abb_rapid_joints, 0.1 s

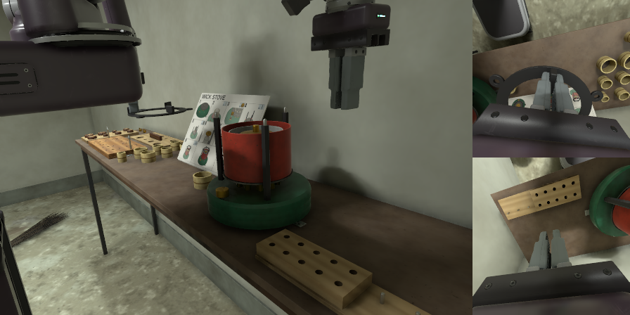R joints 30 11 39 98 1 33 -26, 363 -362 298, 0 1 -100, 9 100 1, 9. L joints 39 19 32 116 -1 13 -60, 289 375 247, 0 1 -100, 38 93 1, 10. Torso joints 879. Base. Camera -36 -625 352, 57 77 -28, 80 -60 -6
T_ROB_R: MoveAbsJ [30.1,11.4,38.7,97.6,0.5,32.6,-25.5], vmax, fine, tool0;
T_ROB_R: g_MoveTo 9.0;
T_ROB_L: MoveAbsJ [39.0,18.7,31.8,116.0,-1.1,13.2,-60.0], vmax, fine, tool0;
T_ROB_L: g_MoveTo 9.7;
Set_torso [878.6];
Set_base [0.0,0.0,0.0];

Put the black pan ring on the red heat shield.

T_ROB_R: MoveAbsJ [30.1,11.5,38.7,97.5,0.6,32.6,-25.6], vmax, fine, tool0;
T_ROB_R: g_MoveTo 9.5;
T_ROB_L: MoveAbsJ [32.0,11.8,29.9,121.2,0.7,17.0,-51.5], vmax, fine, tool0;
T_ROB_L: g_MoveTo 0.0;
Set_base [-0.1,0.0,0.0];
